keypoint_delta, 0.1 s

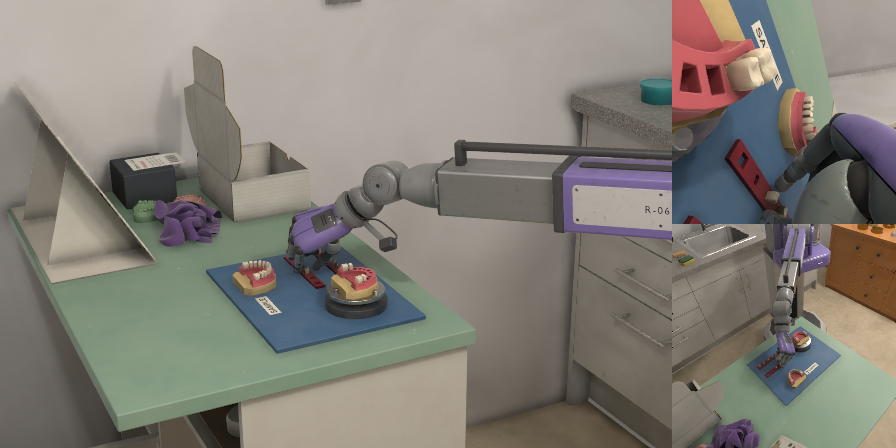R -68 787 1788, -18 82 54, -95 0 -32, 5, tips 15 31 122, 15 65 123, 6 36 87, -9 31 78, -19 32 70. Base. Camera 812, -1 37 93, 100 2 0

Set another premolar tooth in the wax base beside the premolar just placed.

R500500500495500498505500502t500504500i502496499m500500499r500500499l501501500 B500500500
